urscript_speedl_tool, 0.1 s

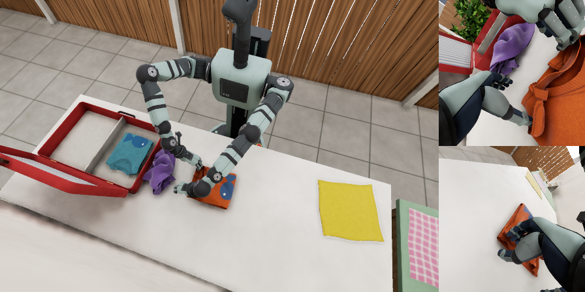R -126 1043 477, 1 100 -1, 95 -1 -32, 30, tips 13 18 104, 18 61 106, 3 61 105, -11 61 102. L -151 1039 333, 2 100 -1, 93 -2 -37, 80, tips 13 7 104, 17 -85 105, 3 -88 105, -10 -88 102. Base. Camera 1082, 0 87 48, 100 0 0

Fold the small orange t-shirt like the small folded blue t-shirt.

speedl(in_tool([0.009, -0.003, -0.097, 0.00, -0.01, 0.16]), a=5) # right
rq_move(160) # right
set_thumb([0.000, 0.000, 0.000]) # right
set_index([0.000, 0.000, 0.000]) # right
set_middle([0.000, 0.000, 0.000]) # right
set_ring([0.000, 0.000, 0.000]) # right
speedl(in_tool([0.002, 0.006, -0.087, 0.08, -0.04, 0.00]), a=5) # left
rq_move(66) # left
set_thumb([0.001, -0.033, 0.000]) # left
set_index([0.000, 0.039, 0.000]) # left
set_middle([0.000, 0.036, 0.000]) # left
set_ring([0.000, 0.036, 0.001]) # left
set_base([0.000, 0.000, 0.00])
